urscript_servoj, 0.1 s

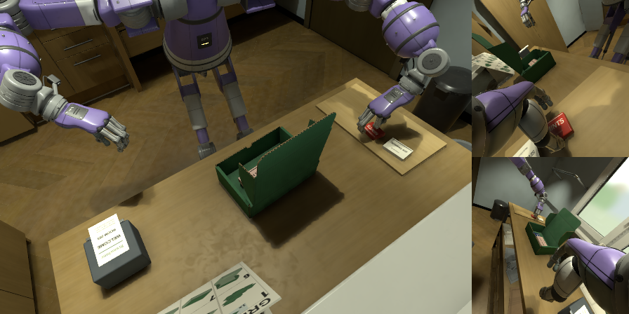R joints 79 103 -58 113 138 -53 -68, 388 -345 198, 9 15 -98, 48 86 17, 42, tips 15 18 124, 21 75 125, 4 75 125, -12 76 122. L joints 112 60 -107 57 139 -74 -106, 504 398 51, -1 0 -100, -4 100 0, 67, tips 15 -6 125, 23 -87 126, 6 -88 125, -10 -41 66. Torso joints 379. Base. Camera 954 -159 722, -59 14 -79, 33 94 -9
servoj([1.3815, 1.7968, -1.0123, 1.9699, 2.4139, -0.9262, -1.1841]) # right
rq_move(144) # right
set_thumb([0.015, 0.018, 0.124]) # right
set_index([0.021, 0.075, 0.125]) # right
set_middle([0.004, 0.075, 0.125]) # right
set_ring([-0.012, 0.076, 0.122]) # right
servoj([1.9631, 1.0540, -1.8734, 0.9900, 2.4238, -1.2999, -1.8418]) # left
rq_move(78) # left
set_thumb([0.015, -0.006, 0.125]) # left
set_index([0.023, -0.087, 0.126]) # left
set_middle([0.006, -0.088, 0.125]) # left
set_ring([-0.010, -0.041, 0.066]) # left
set_torso([0.379])
set_base([0.000, 0.000, 0.0000])

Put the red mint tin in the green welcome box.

servoj([1.3808, 1.7962, -1.0136, 1.9694, 2.4138, -0.9254, -1.1853]) # right
rq_move(143) # right
set_ring([-0.013, 0.076, 0.121]) # right
servoj([1.9237, 1.0301, -1.8909, 0.9505, 2.4562, -1.2755, -1.8882]) # left
set_index([0.023, -0.088, 0.125]) # left
set_middle([0.006, -0.087, 0.125]) # left
set_ring([-0.010, -0.041, 0.065]) # left
set_base([0.000, 0.000, 0.0001])
